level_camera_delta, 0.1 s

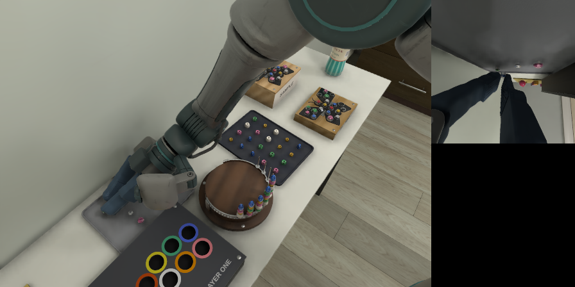R -210 528 265, -74 51 -44, 43 -16 -89, 7. Base. Camera 565, 0 78 63, 100 0 0

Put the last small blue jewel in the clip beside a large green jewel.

R506493504500500500501 B500500500
